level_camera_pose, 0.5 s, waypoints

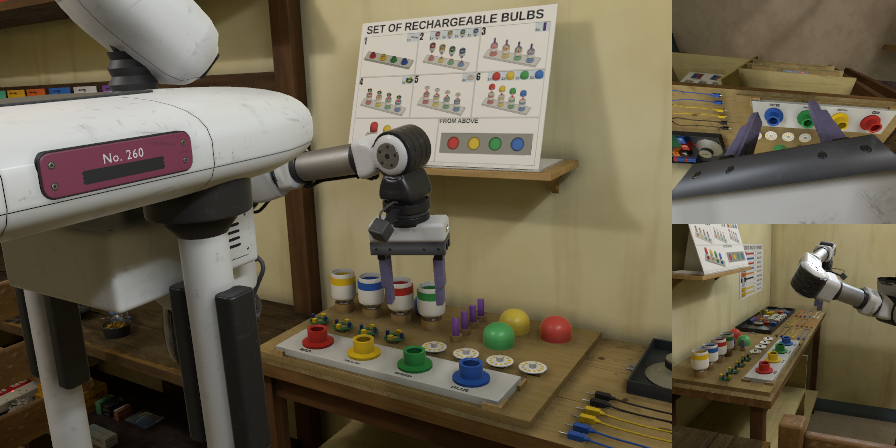R 97 353 977, 5 100 6, -95 3 31, 66. Base. Camera 1378, -2 23 97, 100 6 0
R524588494505600506405503531066 B500500500

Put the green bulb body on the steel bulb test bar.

R534598544517596523413504549066
